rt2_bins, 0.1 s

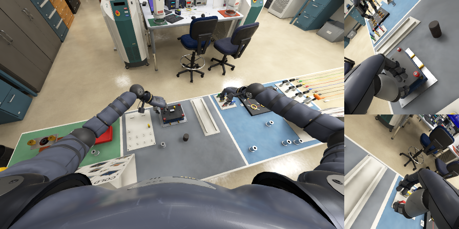R 576 -336 152, 0 0 -100, 97 25 0, 25, tips 15 27 125, 24 67 126, 6 66 125, -10 40 66, -22 39 60. L 520 71 104, 1 0 -100, -11 99 0, 15, tips 15 -32 125, 24 -62 126, 6 -61 125, -10 -41 64, -21 -39 59. Base. Head 0 59. Camera 118 0 736, 52 0 -85, -1 -100 0

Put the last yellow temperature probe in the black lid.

0 128 128 128 128 128 128 188 128 128 128 128 128 128 128 128 128 128 128 128 128 128 128 120 140 127 128 128 127 216 128 128 128 128 128 128 128 128 128 128 128 128 128 128 128 128 128 128 128 128
